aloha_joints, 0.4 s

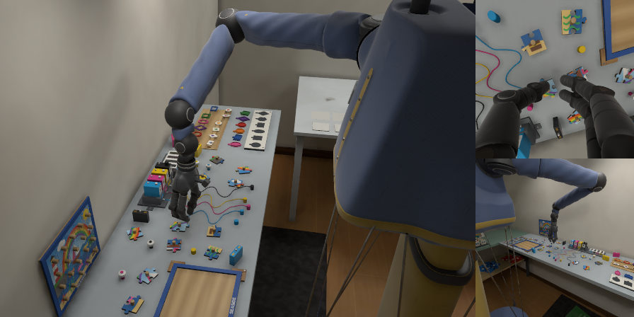R joints 84 34 -113 112 -62 -14 93, 623 -106 894, 3 7 -100, 33 94 8, 18, tips 0 -21 177, 15 19 178, -15 20 178. Torso joints 877. Base. Camera 265 1012 1842, 14 -84 -53, -99 -17 1
[1.464, 0.602, -1.977, 1.952, -1.080, -0.252, 1.630, 0.12, 0.000, -0.021, 0.177, 0.015, 0.019, 0.178, -0.015, 0.020, 0.178, 0.877, 0.000, 0.000, 0.000]

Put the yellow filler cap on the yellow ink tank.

[1.412, 0.449, -1.988, 1.944, -1.103, -0.313, 1.770, 0.11, 0.000, -0.022, 0.177, 0.015, 0.019, 0.178, -0.015, 0.019, 0.178, 0.877, 0.000, 0.000, 0.000]
